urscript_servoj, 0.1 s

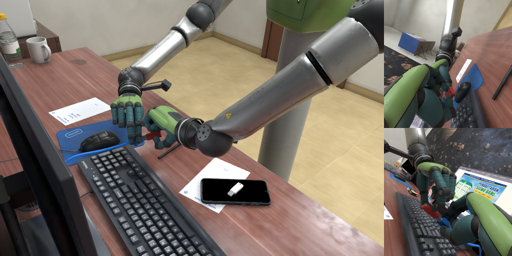R joints 50 -8 -50 27 -47 45 71, 638 189 100, 19 70 -69, 20 66 73, 6, tips 16 35 124, 23 57 125, 6 56 126, -10 43 55, -22 42 51. L joints 79 46 -126 72 32 44 19, 599 196 104, 46 -46 -76, 0 85 -52, 5, tips 17 -32 106, 19 -60 108, 7 -44 66, -10 -42 59, -21 -40 54. Camera 761 808 558, -33 -76 -56, -92 38 4
servoj([0.8711, -0.1381, -0.8737, 0.4681, -0.8135, 0.7919, 1.2396]) # right
rq_move(239) # right
set_thumb([0.016, 0.035, 0.124]) # right
set_index([0.023, 0.057, 0.125]) # right
set_middle([0.006, 0.056, 0.126]) # right
set_ring([-0.010, 0.043, 0.055]) # right
set_little([-0.022, 0.042, 0.051]) # right
servoj([1.3855, 0.7993, -2.2069, 1.2583, 0.5550, 0.7695, 0.3271]) # left
rq_move(243) # left
set_thumb([0.017, -0.032, 0.106]) # left
set_index([0.019, -0.060, 0.108]) # left
set_middle([0.007, -0.044, 0.066]) # left
set_ring([-0.010, -0.042, 0.059]) # left
set_little([-0.021, -0.040, 0.054]) # left

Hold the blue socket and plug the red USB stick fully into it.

servoj([0.8704, -0.1375, -0.8746, 0.4708, -0.8142, 0.7900, 1.2414]) # right
rq_move(255) # right
set_thumb([0.018, 0.046, 0.120]) # right
set_index([0.022, 0.052, 0.123]) # right
set_middle([0.006, 0.050, 0.123]) # right
set_ring([-0.010, 0.043, 0.056]) # right
set_little([-0.021, 0.041, 0.051]) # right
servoj([1.3869, 0.7985, -2.2076, 1.2592, 0.5568, 0.7645, 0.3312]) # left
rq_move(249) # left
set_thumb([0.017, -0.033, 0.105]) # left
set_index([0.019, -0.057, 0.107]) # left
set_ring([-0.010, -0.041, 0.059]) # left
